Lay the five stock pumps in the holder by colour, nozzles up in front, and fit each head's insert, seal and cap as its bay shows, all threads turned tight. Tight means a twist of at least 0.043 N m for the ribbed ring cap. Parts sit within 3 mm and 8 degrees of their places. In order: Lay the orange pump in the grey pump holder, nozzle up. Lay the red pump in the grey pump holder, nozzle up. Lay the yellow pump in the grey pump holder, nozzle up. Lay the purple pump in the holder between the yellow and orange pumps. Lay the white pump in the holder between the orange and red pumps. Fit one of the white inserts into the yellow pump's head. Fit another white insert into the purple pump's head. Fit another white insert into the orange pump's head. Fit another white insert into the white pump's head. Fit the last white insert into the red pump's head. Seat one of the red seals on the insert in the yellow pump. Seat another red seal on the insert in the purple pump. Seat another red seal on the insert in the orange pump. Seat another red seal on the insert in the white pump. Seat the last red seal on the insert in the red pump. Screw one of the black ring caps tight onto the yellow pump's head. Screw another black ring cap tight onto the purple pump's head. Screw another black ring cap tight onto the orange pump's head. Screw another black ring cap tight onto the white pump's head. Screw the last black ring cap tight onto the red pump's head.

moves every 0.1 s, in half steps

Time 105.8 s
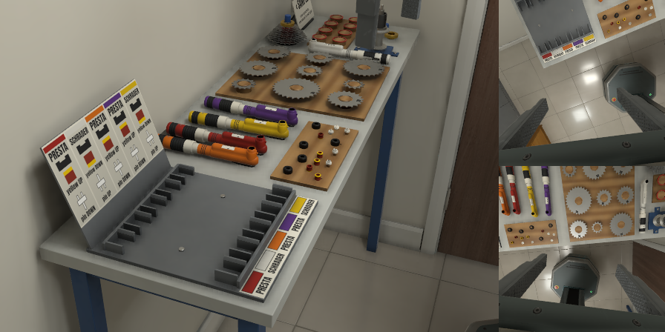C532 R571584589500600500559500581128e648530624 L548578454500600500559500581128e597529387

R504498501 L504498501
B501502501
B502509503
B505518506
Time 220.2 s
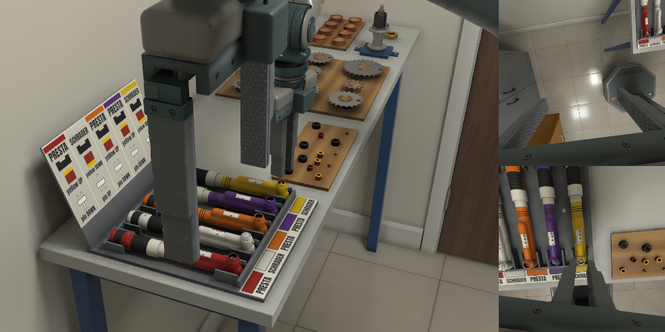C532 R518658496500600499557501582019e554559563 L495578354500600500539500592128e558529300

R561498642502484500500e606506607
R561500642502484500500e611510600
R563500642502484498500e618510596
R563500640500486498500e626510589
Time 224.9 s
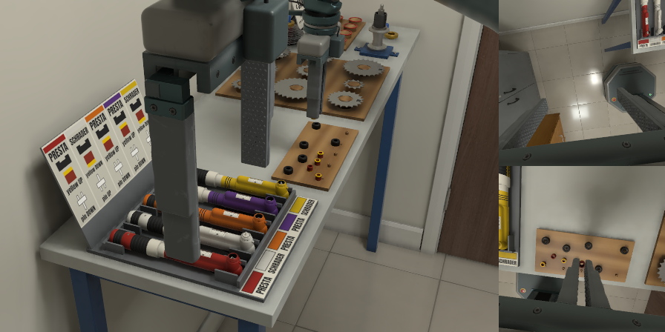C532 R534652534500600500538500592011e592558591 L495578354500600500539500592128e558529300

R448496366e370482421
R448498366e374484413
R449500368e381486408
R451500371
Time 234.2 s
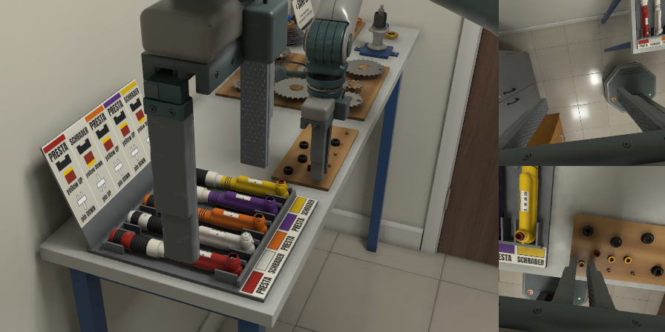C532 R536672511500600500538500592018e569566579 L495578354500600500539500592128e558529300

hold
R504500501500500502482
hold
hold
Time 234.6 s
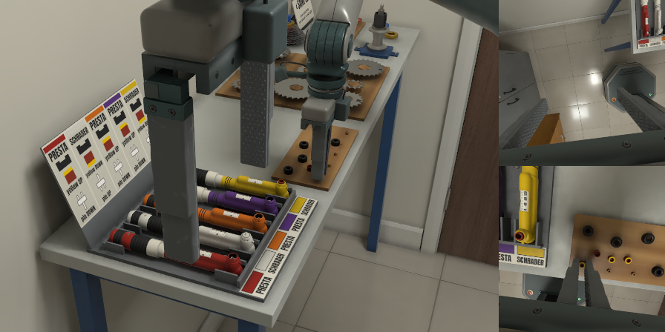C532 R536672511500600500538500592011e569566579 L495578354500600500539500592128e558529300

hold
R502496500
R502486500
R502472500
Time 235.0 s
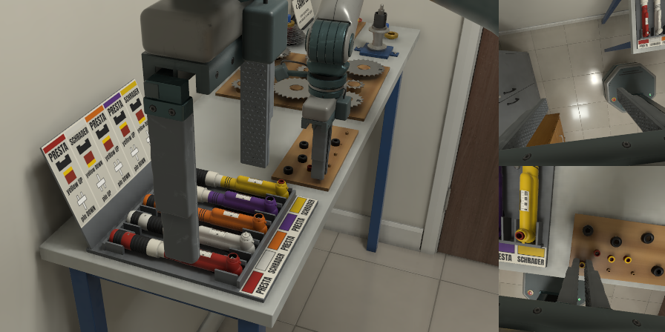C532 R536671511500600500538500592011e569566580 L495578354500600500539500592128e558529300

R500448498
R495426493
R482410476e496438477
R466406455
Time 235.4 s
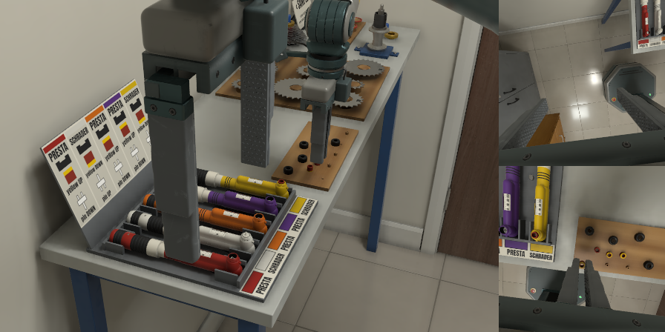C532 R535660509499600500538501592011e571560579 L495578354500600500539500592128e558529300

R446424429
R430448409
R422472398e410486404
R418488395e409496397
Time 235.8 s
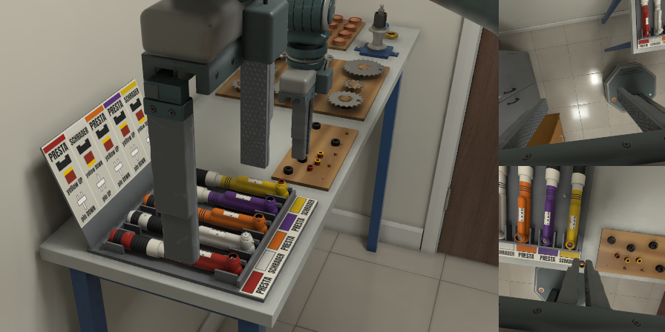C532 R523652495500600500538500592011e561553568 L495578354500600500539500592128e558529300

R425500402
R437508415
R451516434
R466524453
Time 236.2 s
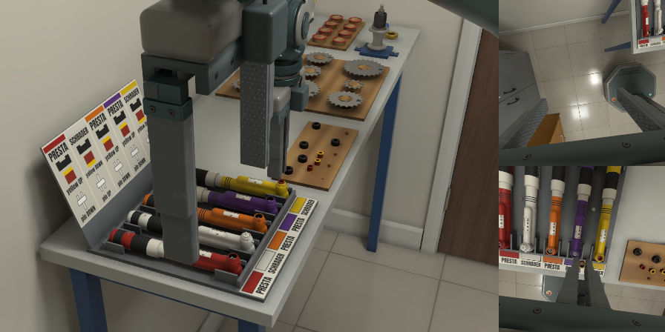C532 R513653482500600500538500592011e549554554 L495578354500600500539500592128e558529300

R480520474
hold
hold
hold
hold
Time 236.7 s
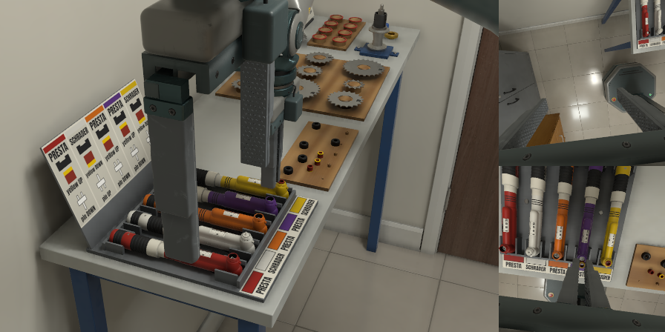C532 R511655479500600500538500592011e546556551 L495578354500600500539500592128e558529300

R504512501
R504524501
R504532501
R502528500500502500500
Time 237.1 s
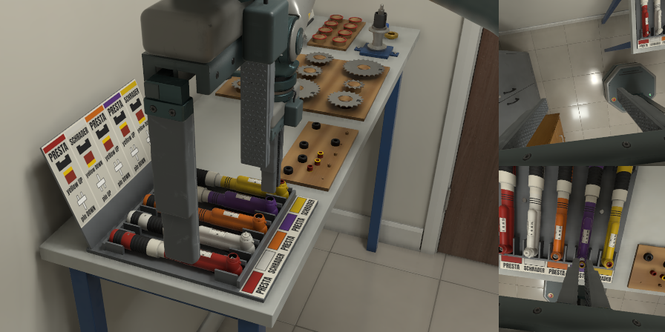C532 R511658479500600500538500592011e545558551 L495578354500600500539500592128e558529300

R502520500500516500500e493508493
R502514500500532500500
R502508502500544500500
R504504503500550500500
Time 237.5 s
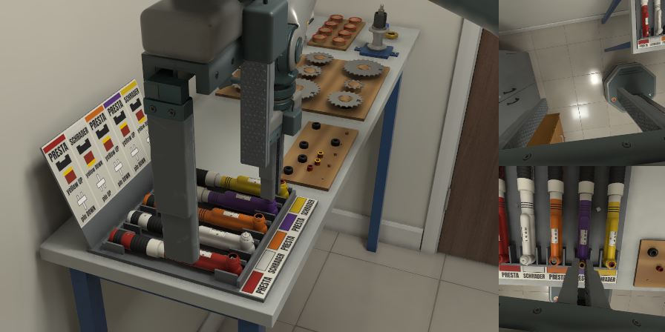C532 R511662479500600500550500587011e545559550 L495578354500600500539500592128e558529300

R504504503500552500500
R502504500500550500500
R502502500500536500500
hold
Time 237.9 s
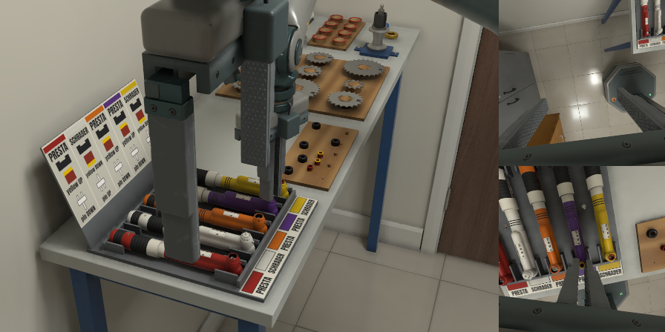C532 R511662479500600500571500570011e544559549 L495578354500600500539500592128e558529300

hold
hold
hold
hold
R502504500500516500500
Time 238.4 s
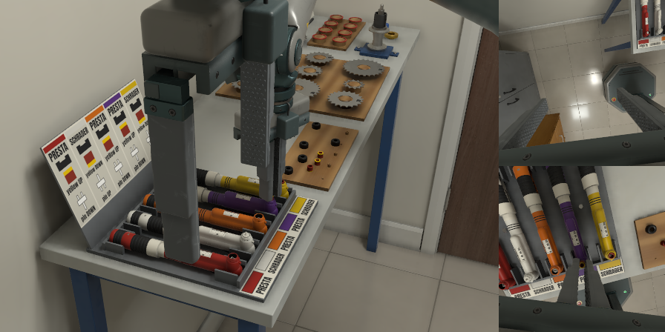C532 R511662479500600500574500568011e544559549 L495578354500600500539500592128e558529300

R502506500500532500500e497498495
R504510501500546500500
R504512501500550500500
R504512501500552500500
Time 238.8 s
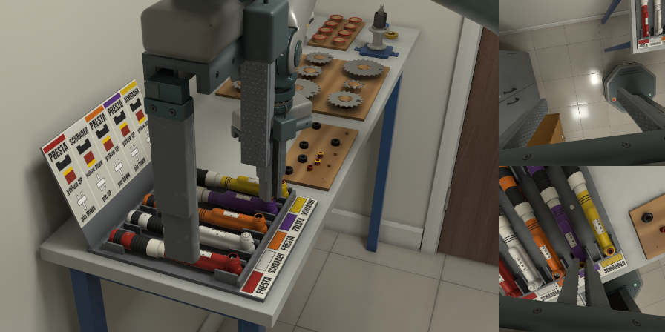C532 R511663479500600500586500552011e544558549 L495578354500600500539500592128e558529300

R504514501500542500500
R504512503500490500500
R504514503500430500500e496516501
R502514502500382500500e495524503
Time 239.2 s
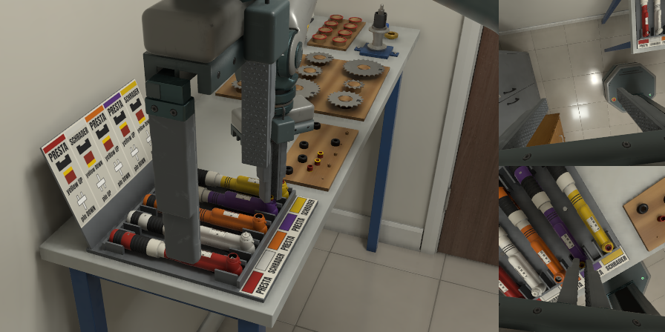C532 R511663479500600500587500549011e544559548 L495578354500600500539500592128e558529300

R502516502500358500500e497526507
R502516502500348500500e497530507
R502518502500352500500e497530507
R502518502500388500500
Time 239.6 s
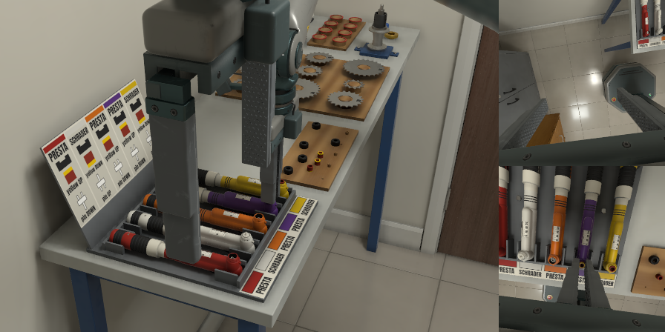C532 R511663479500600500529500596011e544561550 L496578354500600500539500592128e558529300

hold
hold
hold
hold
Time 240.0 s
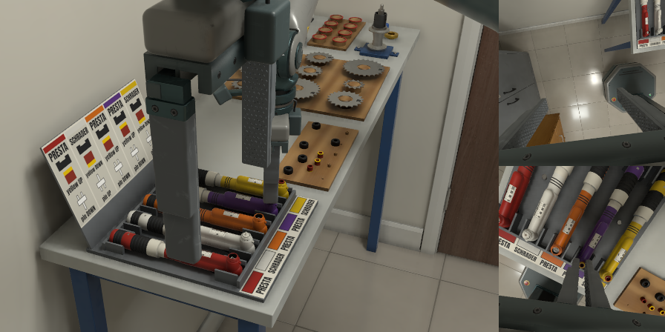C532 R511663479500600500502500600011e544562550 L496578354500600500539500592128e558529300

hold
R502518502498544500500
R502518502498590500500e497502495
R504518503498630500500
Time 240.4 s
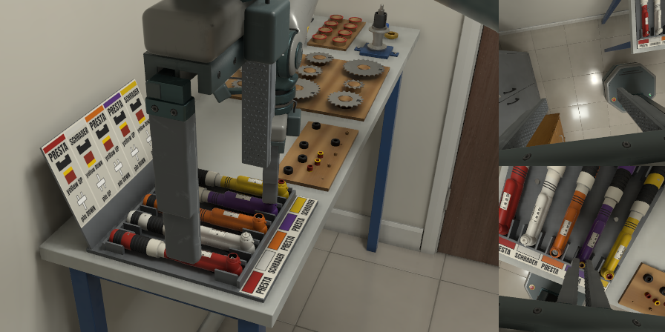C532 R511663479500600500519500598011e544562550 L496578354500600500539500592128e558529300

R504518503500646500500
R504516501500652500500e496494491
R504518501498640500500e494494487
R504518503498562500500
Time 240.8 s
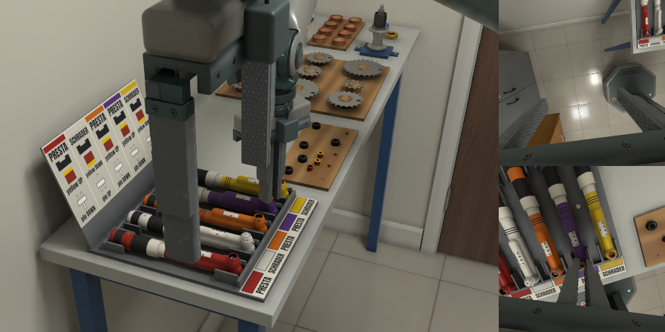C532 R511663479499600500583500556011e544559548 L495578354500600500539500592128e558529300

R504518501498472500500
R504520503500400500500
R504520503500364500500e495530505
R504522503500350500500e495530505
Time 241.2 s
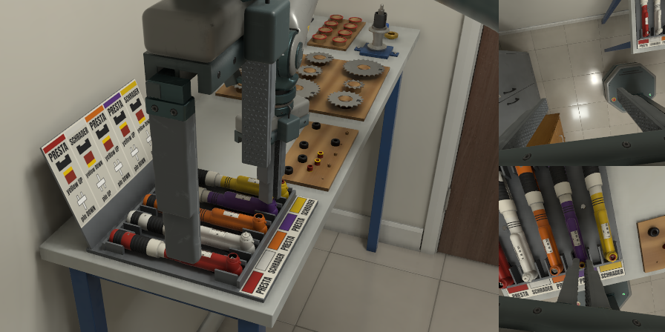C532 R511663479499600500564501577011e544560549 L496578354500600500539500592128e558529300

R504522503500354500500e495530505
R504522503500390500500
R502522502500434498500
hold
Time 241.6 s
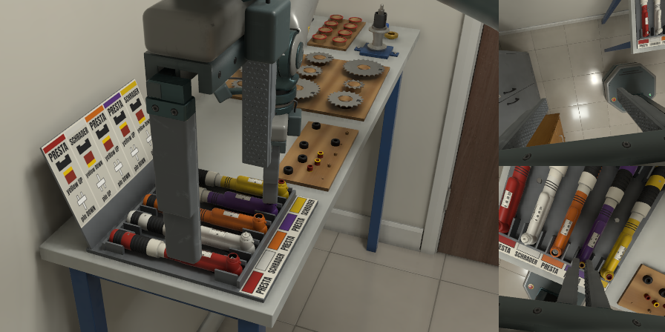C532 R511663479499600500506500600011e544562550 L496578354500600500539500592128e558529300

hold
hold
hold
R504510503
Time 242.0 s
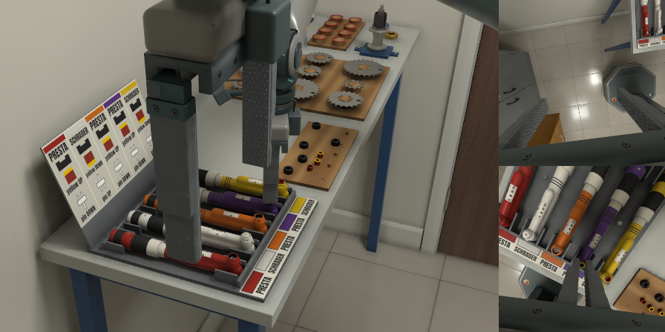C532 R511663479500600500501500600011e544562550 L496578354500600500539500592128e558529300

R504500503
R504498503
R504498503500498500510
R504498503500498502508
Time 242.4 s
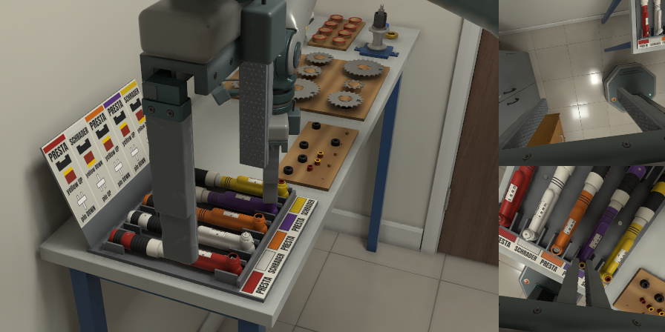C532 R511663479500600500501500600020e544562550 L495578354500600500539500592128e558529300

hold
hold
hold
R502492500500500500500
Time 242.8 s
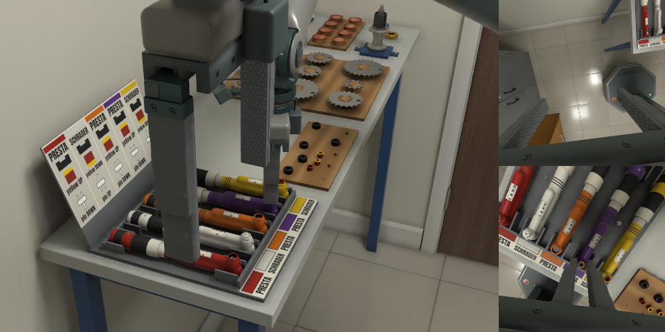C532 R511663479500600500500500600019e544562551 L495578354500600500539500592128e558529300

R502486500
R502484500
hold
hold
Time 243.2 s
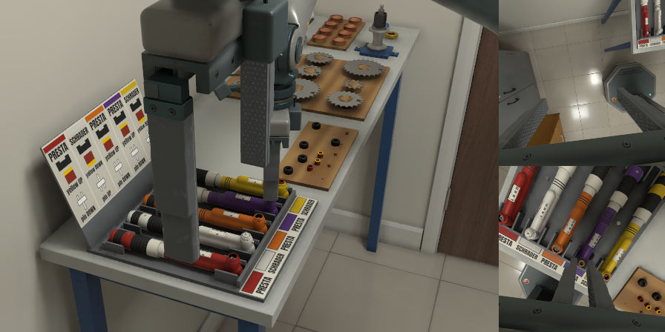C532 R511661479500600500501500600019e545561551 L495578354500600500539500592128e558529300

hold
R502498500500500500482
hold
hold
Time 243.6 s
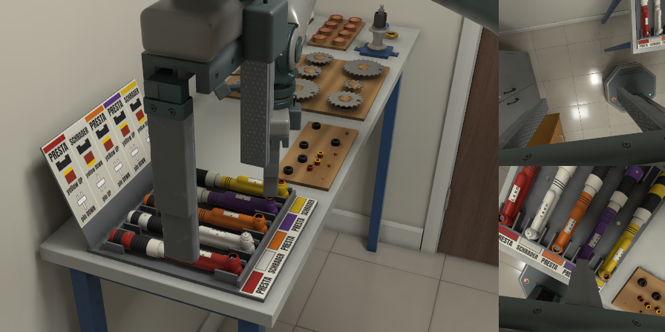C532 R511661479500600500501500600000e545561551 L495578354500600500539500592128e558529300

hold
R502500500
R502506500
R502512500
R504516503
R504514503500508500500
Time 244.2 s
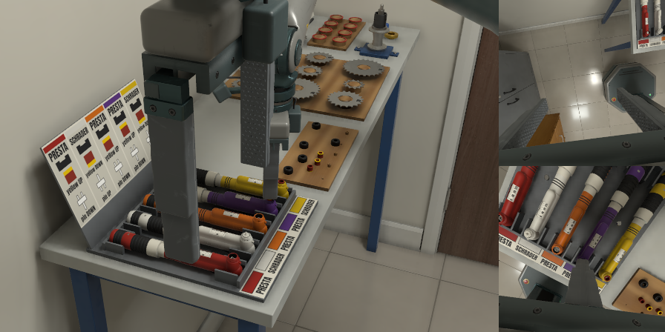C532 R511662479500600500500500600000e544562550 L495578354500600500539500592128e558529300

R504512503500546500500e497502495
R504514501500592500500e496496491
R504514501500628500500e496492489
R504512501500630500500e496492489
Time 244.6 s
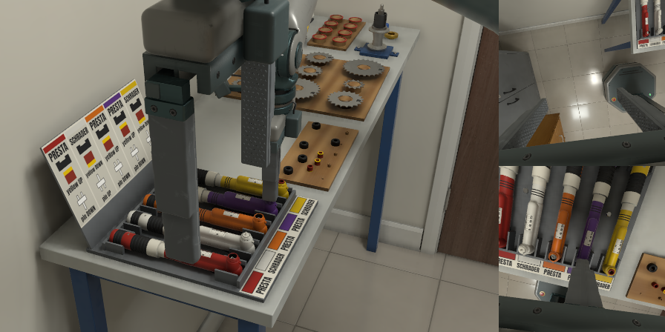C532 R511663479500600500537500593000e544561549 L495578354500600500539500592128e558529300

R504512503500560500500e497502495
R504512503500472500500e496514499
R502512502500400500500e497522506
R502512502500380500500e498526510
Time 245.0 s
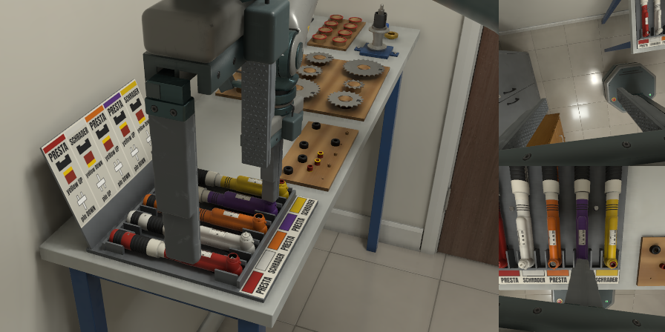C532 R511663479499600500544500590000e544560549 L495578354500600500539500592128e558529300

R502514502500444500500e497518504
R502514502500530500500e496508497
R504514503498600500500e496498491
R504514503498620500500
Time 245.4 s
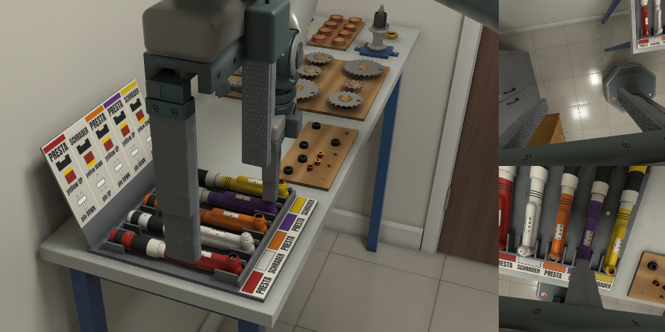C532 R511663479499600500538500593000e544561549 L496578354500600500539500592128e558529300

R504516503500556500500
R504516503500472500500
R504516503500400500500e496522501
R504516503500372498500
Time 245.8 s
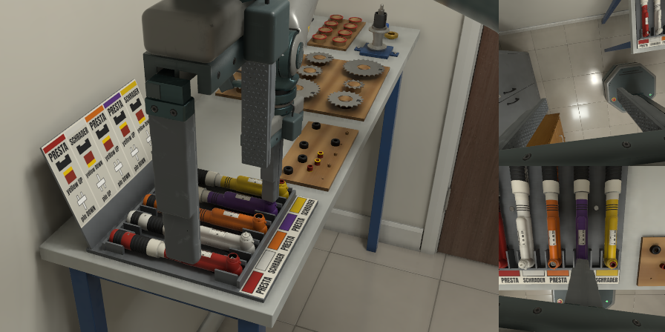C532 R511663479499600500545500589000e544561550 L495578354500600500539500592128e558529300

R502516502500396498500
hold
hold
hold
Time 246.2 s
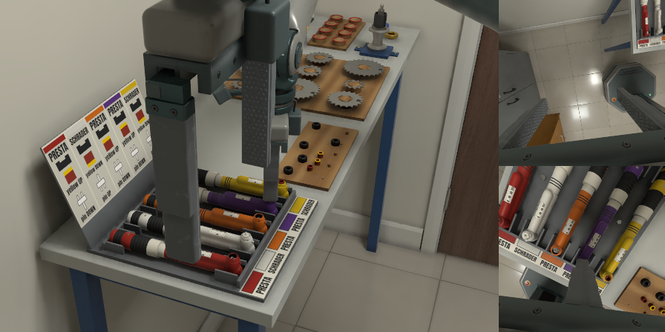C532 R511663479500600500502500600000e544562550 L496578354500600500539500592128e558529300

hold
hold
R502506502
R502496502
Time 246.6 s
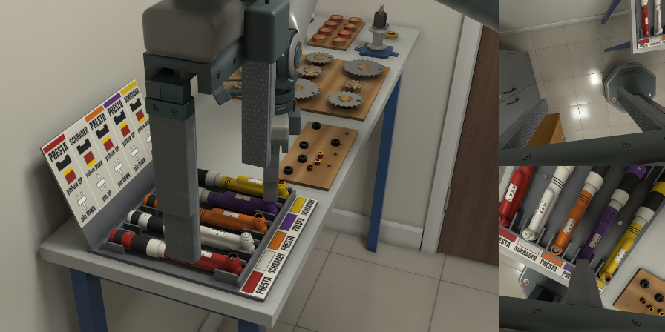C532 R511663479500600500501500600000e544562550 L495578354500600500539500592128e558529300

R504484503
R505472507
R512468514500502502500
R518474526500504502519
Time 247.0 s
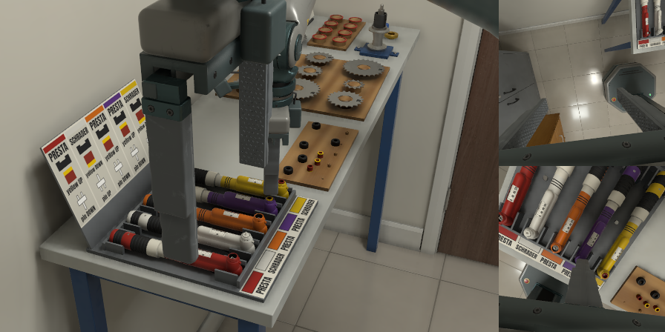C532 R512660481500600500502500600000e545560551 L495578354500600500539500592128e558529300

R522484535
R526490546500506500500
R536494566500510500500e543490555
R548496588500514500500e560490572
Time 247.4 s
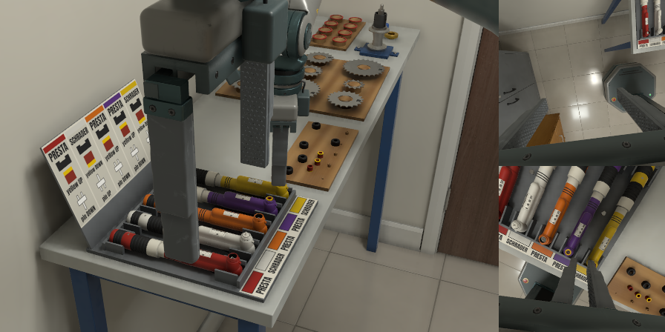C532 R516658488500600500505500600019e550558557 L495578354500600500539500592128e558529300

R559498607500518500500e577490588
R565498620500520500500e590496594
R568500625500520500500e600500596
R568500625500520498500e608502596
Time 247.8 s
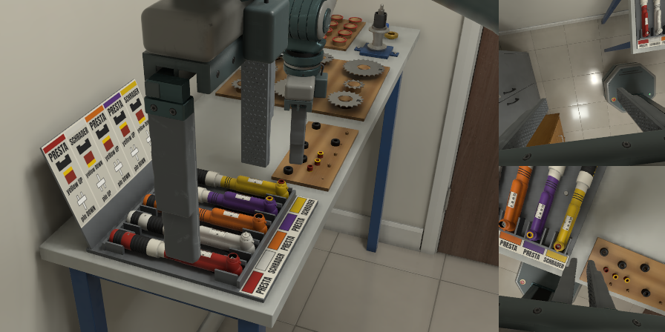C532 R525658507499600500516501599019e564557572 L495578354500600500539500592128e558529300

R568500623500520498500e612506588
R567504618500520498500e613510582
R561512609500518500500
R552522593500516500500
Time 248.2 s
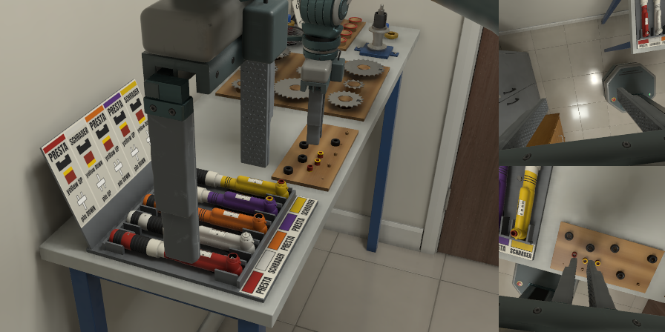C532 R535659525500600499526501597019e582558586 L495578354500600500539500592128e558529300

R538536566
R525544541
R512536521502504498500
hold
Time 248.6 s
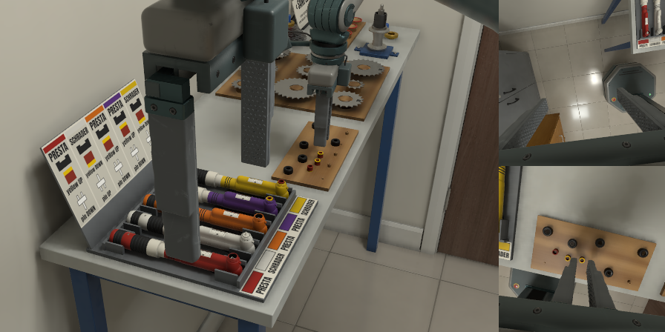C532 R539665532500600499530501595019e589563592 L495578354500600500539500592128e558529300

hold
hold
hold
R504510499
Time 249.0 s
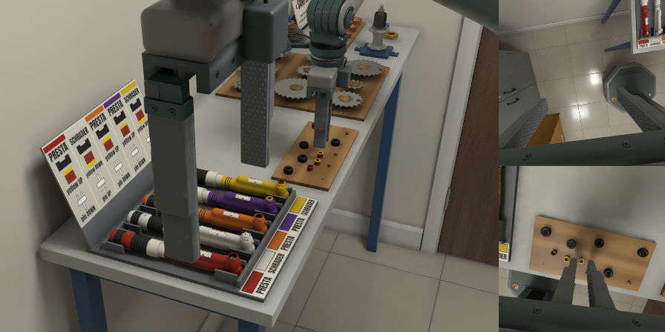C532 R539666532500600500530500595019e589564591 L495578354500600500539500592128e558529300

R504522499
R504528499
R502528498e492514500
R502522500e492508499
